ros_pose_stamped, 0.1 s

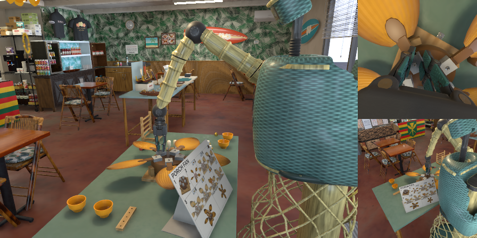R 717 -206 894, 0 0 -100, -98 -17 0, 21. Base. Camera 266 1191 1491, 22 -94 -27, -97 -23 -2
pose: {position: {x: 0.7167, y: -0.2061, z: 0.8940}, orientation: {x: -0.766, y: 0.643, z: 0.001, w: 0.000}}
gripper: {position: 0.0215}
base: {forward: 0.0000, left: 0.0000, turn_left: 0.000}

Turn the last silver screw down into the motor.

pose: {position: {x: 0.7233, y: -0.2022, z: 0.8927}, orientation: {x: -0.895, y: 0.446, z: 0.005, w: 0.000}}
